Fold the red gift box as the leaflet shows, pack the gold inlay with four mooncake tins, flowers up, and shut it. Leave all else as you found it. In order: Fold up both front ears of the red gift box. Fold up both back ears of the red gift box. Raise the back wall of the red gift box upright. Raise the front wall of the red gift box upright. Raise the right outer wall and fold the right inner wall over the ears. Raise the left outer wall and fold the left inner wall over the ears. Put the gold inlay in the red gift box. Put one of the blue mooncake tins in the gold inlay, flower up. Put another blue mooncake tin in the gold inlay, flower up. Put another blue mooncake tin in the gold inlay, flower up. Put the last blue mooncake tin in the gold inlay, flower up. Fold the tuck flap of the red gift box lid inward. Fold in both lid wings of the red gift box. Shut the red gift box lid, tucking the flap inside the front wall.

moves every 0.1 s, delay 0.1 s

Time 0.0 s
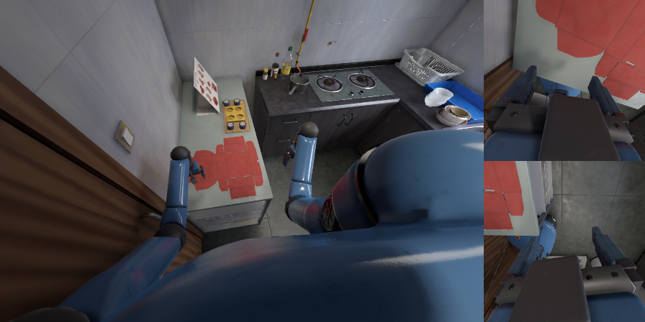C557 R568683366500600500593500536094e552648292 L436696346500600500593500536094e442643266

hold
B500499501
B499496503
B497491506
R501500500 B496487510
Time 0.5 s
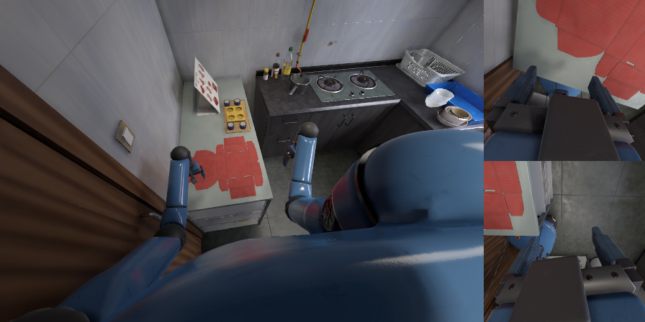C557 R569682366500600500593500536094e553648292 L436696346500600500593500536094e443643266

B494483513
B493479516
B492474519
B492471522
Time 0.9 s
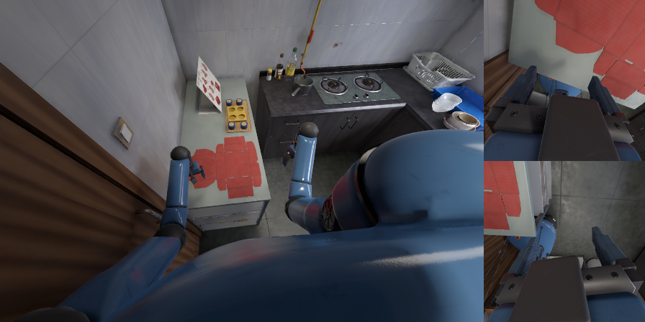C557 R568682367500600500593500536094e553648292 L436696346500600500593500536094e443643266

B491468524
B490465527
B489462529
B488459531
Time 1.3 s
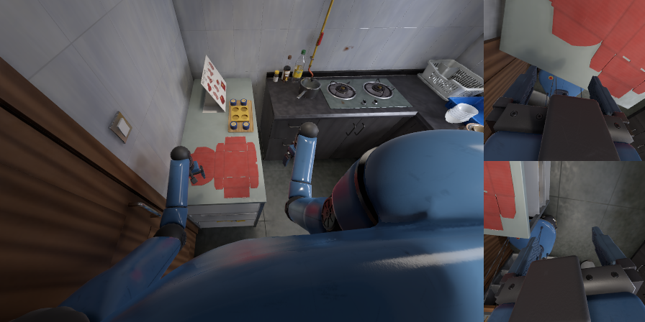C557 R568683366500600500593500536094e553648292 L436696346500600500593500536094e443643266

B487457533
B487455535
B487453535
B486451536
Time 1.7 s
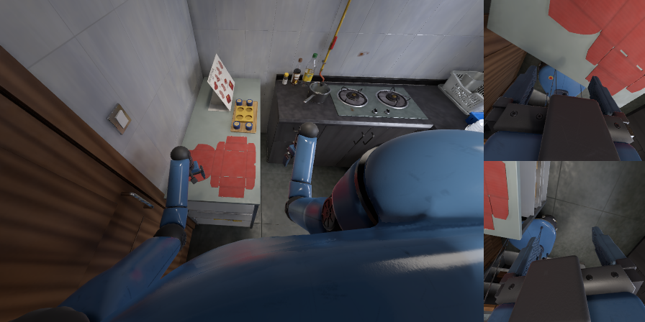C557 R568682367500600500593500536094e552648293 L436696346500600500593500536094e442643267

B486451537
B486450538
B486450538
B486450538
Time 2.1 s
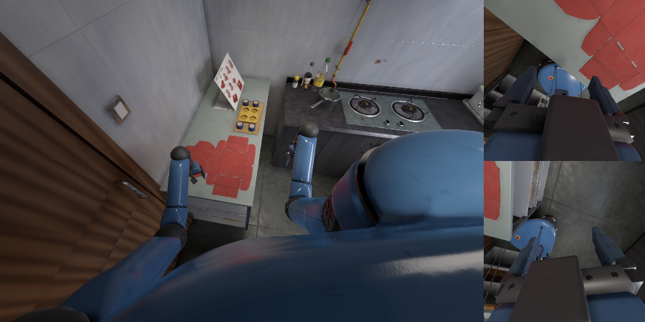C557 R568683366500600500593500536094e552648292 L436696346500600500593500536094e442643266

B486451538
B486452537
B487453536
B487454535
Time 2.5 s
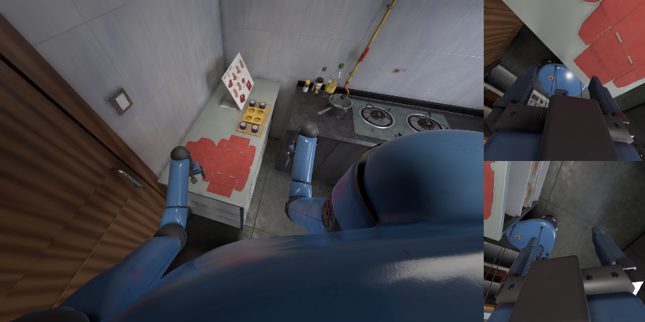C557 R568683367500600500593500536094e552648292 L436696346500600500593500536094e442643266

B487456533
B488458531
B489461529
B490464528
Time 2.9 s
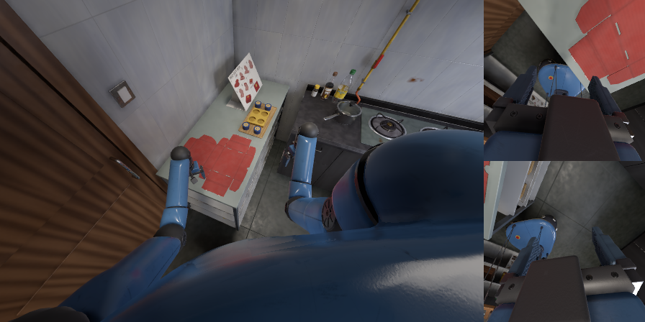C557 R568683366500600500593500536094e552648292 L436696346500600500593500536094e442643266

L499500500 B490468525
B491471522
B492474520
B493478517
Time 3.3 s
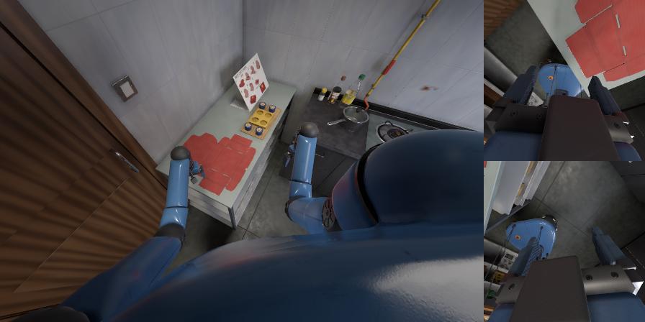C557 R568683366500600500593500536094e552648292 L436696346500600500593500536094e442643266

B494482514
B496486510
B497490507
B498495504
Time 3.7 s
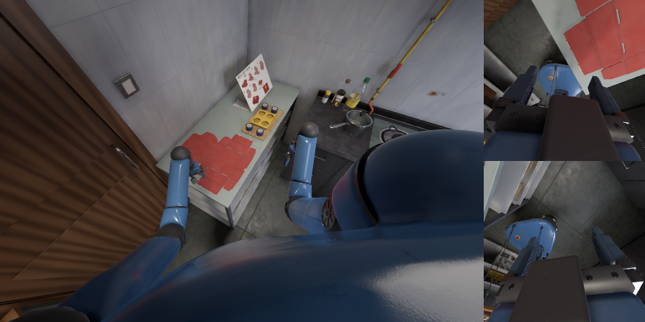C557 R568683366500600500593500536094e552648292 L436696346500600500593500536094e442643266

B500498503
B502495504
B503488508
B504480514
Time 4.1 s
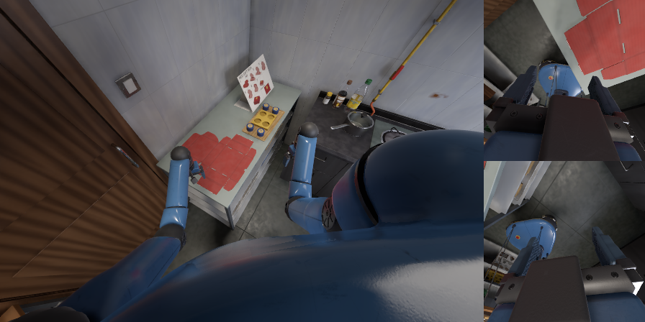C557 R569682367500600500593500536094e554648293 L437696346500600500593500536094e444643267

B506473520
B508466524
B509460528
B511455533
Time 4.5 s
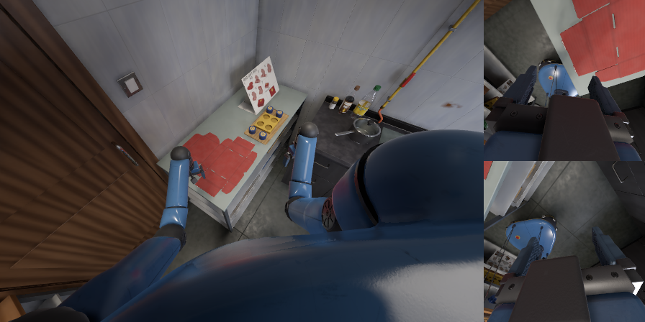C557 R568682367500600500593500536094e552648292 L436696346500600500593500536094e442643266

B513451537
B514447539
B515443542
B516440544
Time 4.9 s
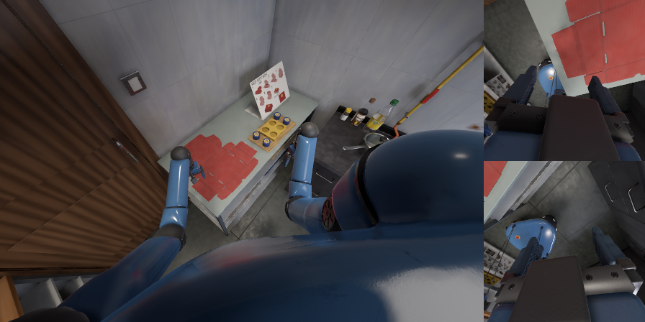C557 R568682367500600500593500536094e553648292 L436696346500600500593500536094e443643266

B516438546
B516436547
B517435548
B518435548
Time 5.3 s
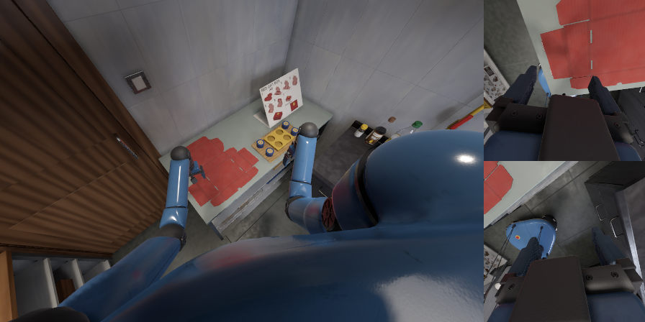C557 R568682367500600500593500536094e552648292 L436696346500600500593500536094e442643266

B517437548
B516438546
B515440544
B515443542
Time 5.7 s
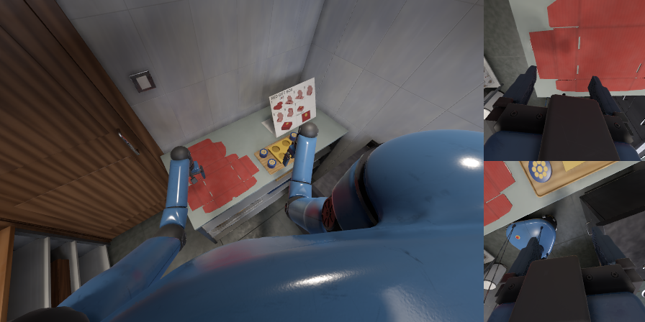C557 R568683366500600500593500536094e552648292 L436696345500600500593500536094e442643266

B514448539
B512452536
B510457532
B509462528
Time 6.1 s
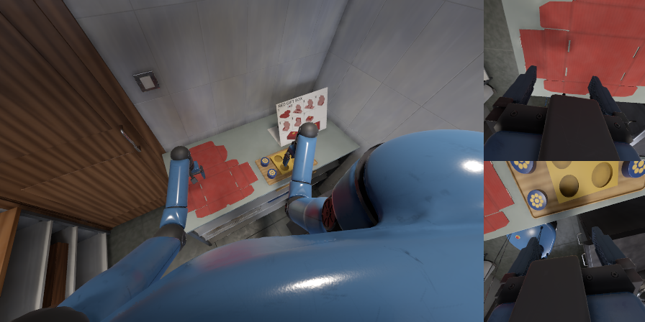C558 R568683366500600500593500536094e552648292 L436696345500600500593500536094e442643266

B508468523
B506475519
B504482514
B502489508
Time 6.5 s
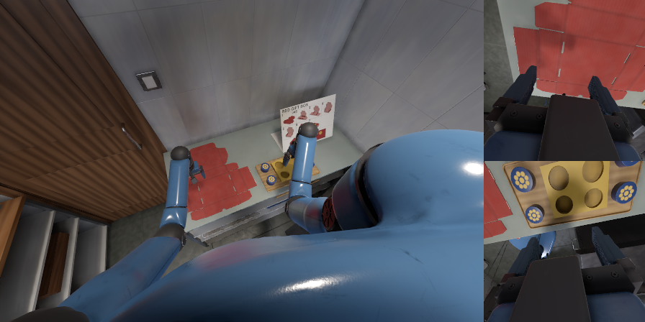C558 R568683366500600500593500536094e551648291 L436696345500600500593500536094e441643265

hold
hold
hold
hold
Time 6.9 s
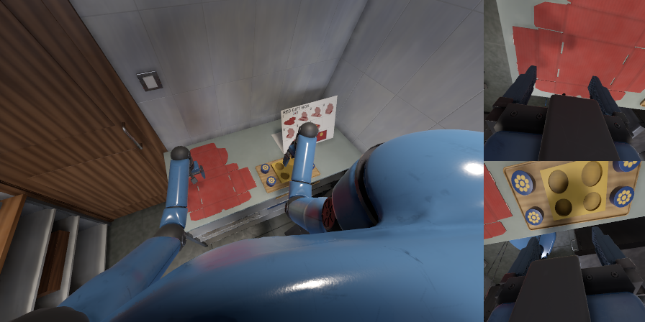C557 R568682367500600500593500536094e553648292 L436696346500600500593500536094e442643266

hold
hold
R490505502502500501460 L490502495502500501460
R477509502504500502460 L478504488505500502460
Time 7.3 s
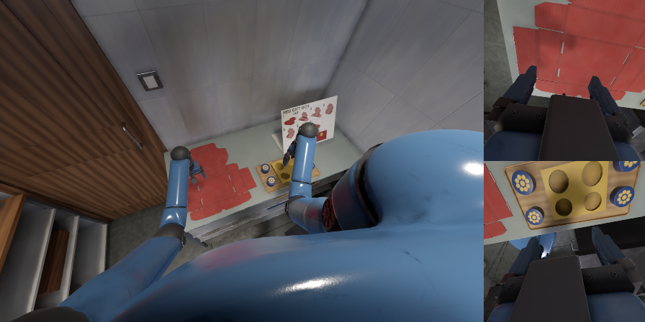C558 R566684366499600501593500536094e551648291 L434697344499600501593500536094e441643264

R465513502506500502460 L466506481507500503460
R457516503507500502500 L457508476509499503500
R453518503507499503460 L455509474508499503500
R454519504507499503460 L456509475506500503500
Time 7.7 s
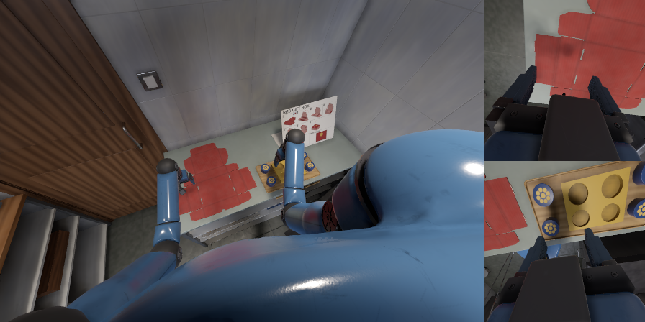C557 R549690368496599510593500536054e548650285 L418700336496599513593499537094e440649251

R455520505506500503460 L456508476505500503500
R455520505504500502472 L458508476503500502460
R455519504503500502500 L465507480502500502460
R456519503503500501500 L474505485502500501460
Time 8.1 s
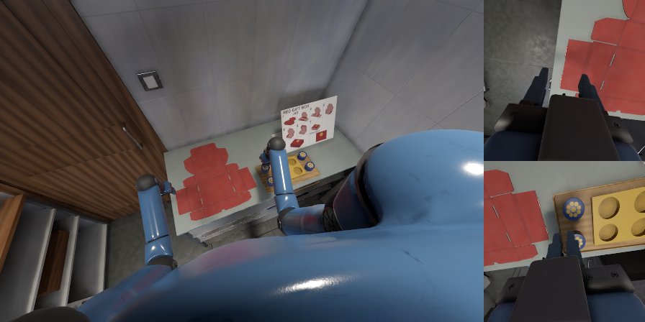C557 R529699370493598517593500537012e543651281 L399704325493598518593500536041e437651242

R464515502502500501500 L486502492501500501471
R473510502 L496501497
R486505502501500501500
hold
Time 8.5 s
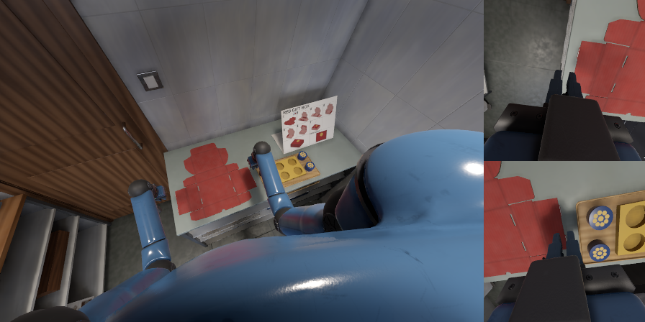C557 R517704371493598519593500536012e541650283 L396704323492598519593500536012e438651241

hold
R501500499
R500500499
hold
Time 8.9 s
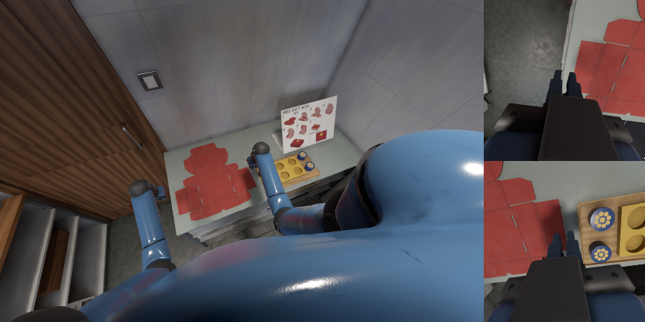C557 R517705371492598519593500536012e541651282 L396704323492598519593501536012e437651241

L499499500
R499499500 L499499500
hold
hold
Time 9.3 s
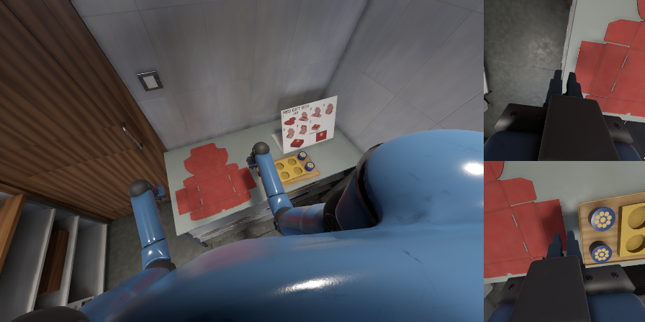C557 R516704371492598519593500536012e541651282 L396704323492598519593501536012e437651241

hold
R500502500 L500502499
R500509500e500509500 L500509500e500509500
R500516500e500517500 L500516500e500517501
R500518500e500520500 L500518500e500520501
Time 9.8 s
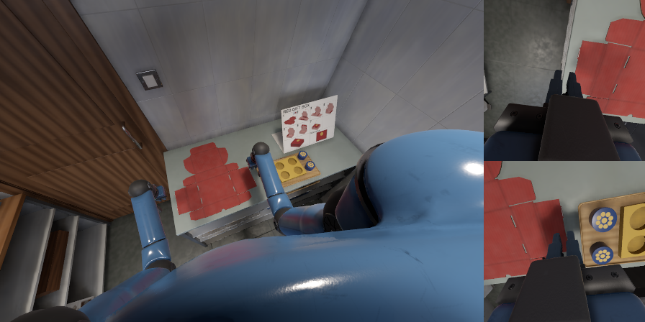C557 R516705371492598519593500536012e541651282 L396705323492598519593501536012e437651241

R500514500e500516500 L500514500e500516500
R500507500e500509500 L500507500e500509500
hold
hold
